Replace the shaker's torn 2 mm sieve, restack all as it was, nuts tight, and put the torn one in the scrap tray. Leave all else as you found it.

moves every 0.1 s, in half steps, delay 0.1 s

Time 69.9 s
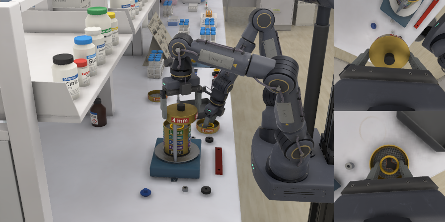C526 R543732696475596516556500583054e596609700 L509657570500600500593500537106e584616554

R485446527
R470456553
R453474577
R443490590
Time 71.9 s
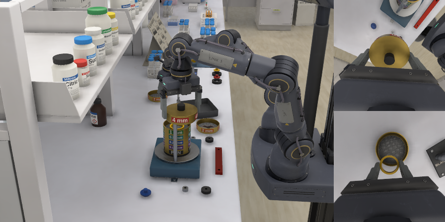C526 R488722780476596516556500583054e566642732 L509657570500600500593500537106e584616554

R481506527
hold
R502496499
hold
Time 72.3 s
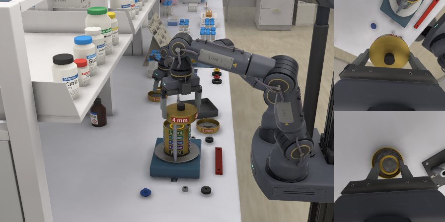C526 R483724788476596516556500583054e561652735 L509657570500600500593500537106e584616554

hold
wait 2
R503498497
hold
hold
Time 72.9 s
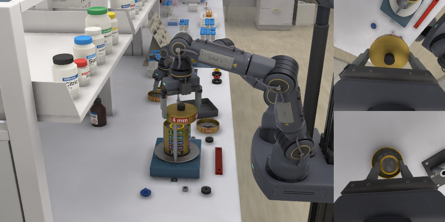C526 R483724787476596516556500583054e561651735 L509657570500600500593500537106e584616554

hold
R498506494
R494516490
R494528490
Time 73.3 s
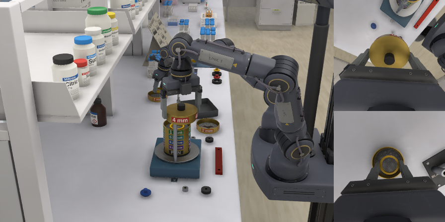C526 R483725787476596516556500583054e561651735 L509657570500600500593500537106e584616554

R499532496
R502528499
R502520499
R502512499
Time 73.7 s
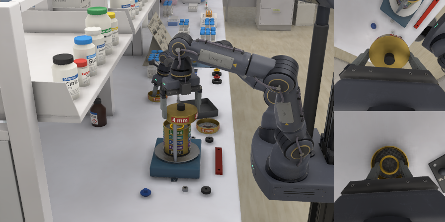C526 R482731786476596516556500583054e560654735 L509657570500600500593500537106e584616554

R502506499500500500512
R504502499
hold
hold
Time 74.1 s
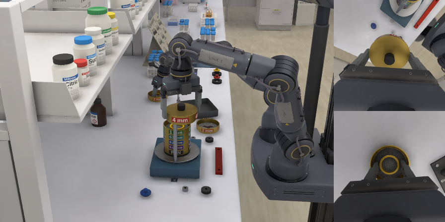C526 R482733786476596516556500583067e559655735 L509657570500600500593500537106e584616554

R502492499
R502470499
R502450499
R502450499
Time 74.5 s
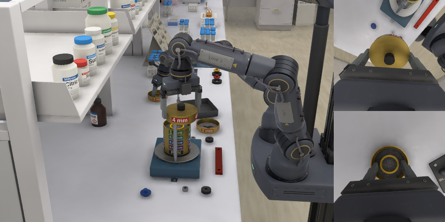C526 R482729786476596516556500583066e560654735 L509657570500600500593500537106e584616554

R502470499500500500540
R502484499500500500540
R502494499500500500540
R502498499500500500540
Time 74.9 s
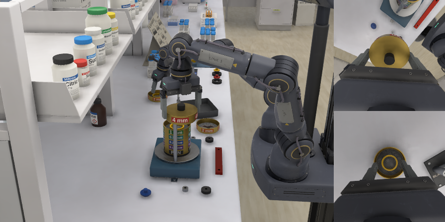C526 R482724786476596516556500583076e561652734 L509657570500600500593500537106e584616554

R502498499500500500527
hold
hold
hold
R504508499
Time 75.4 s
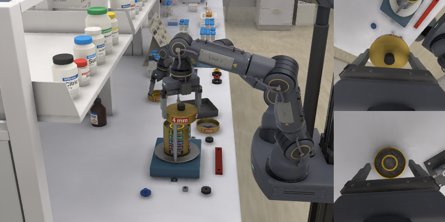C526 R482724786476596516556500583110e561652734 L509657570500600500593500537106e584616554

R504518499
R503528501
R503534501
R502532499
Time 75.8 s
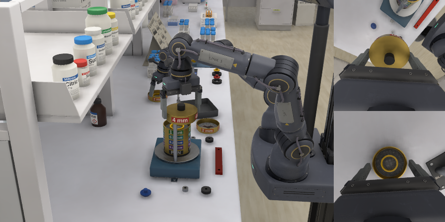C526 R482728786476596516556500583110e560653735 L509657570500600500593500537106e584616554

R503522497
R501510497
R502502499
hold
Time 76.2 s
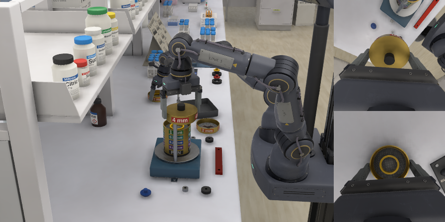C526 R482733786476596516556500583110e559655735 L509657570500600500593500537106e584616554

hold
R502498499501500502482
hold
hold
hold
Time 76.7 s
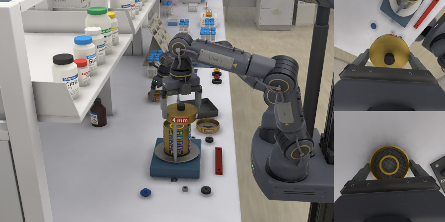C526 R482733786475595517556500583110e560654735 L509657570500600500593500537106e584616554

hold
hold
R503494497
R506478493
R506454489
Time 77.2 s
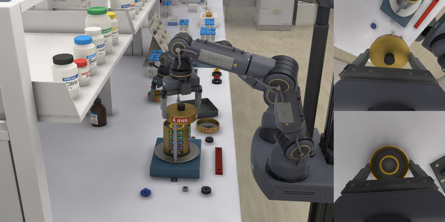C526 R482732786475595516556500583106e560654735 L509657570500600500593500537106e584616554

R510428481
R512410476
R515398468
R517394463499498498500
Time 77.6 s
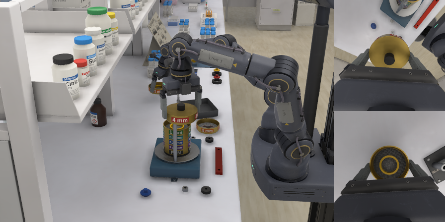C526 R484717782475595517556500583106e563646732 L509657570500600500593500537106e584616554

R520400453499492498500
R525408445500484500500
R529422437500472500500
R532432429500464500500
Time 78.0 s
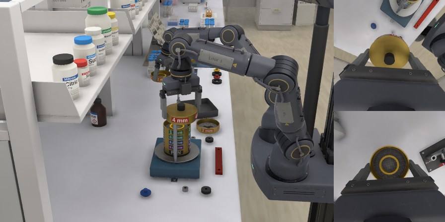C526 R488698772474595515549500587106e571633727 L509657570500600500593500537106e584616554

R533444420500460500500
R537458416500462500500
R538472412499462498500
R541480408497460499500
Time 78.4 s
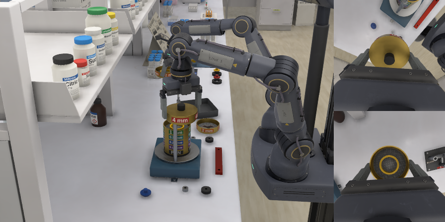C526 R495687755471595507523500597106e583622723 L509657570500600500593500537106e584616554

R539490409498460501500
R540494406500460500500
R540498406499460498500
R540496406499460498500
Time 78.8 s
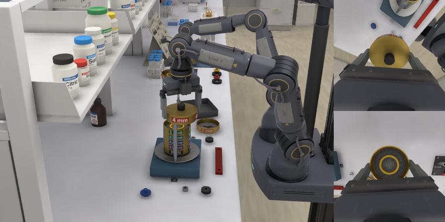C526 R503686736470595499495499600106e595616720 L509657570500600500593500537106e584616554

R542498406500460500500
R541498408500462500500
R541498408498462501500
R539498409498460501500
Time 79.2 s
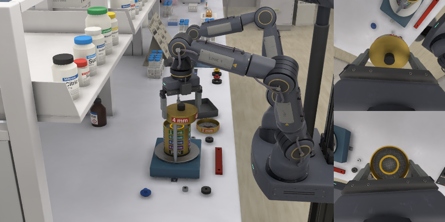C526 R511686717472596491467499594106e603613718 L509657570500600500593500537106e584616554

R542498406500460500500
R541498408499462498500
R540498406499460498500
R540496406500460500500
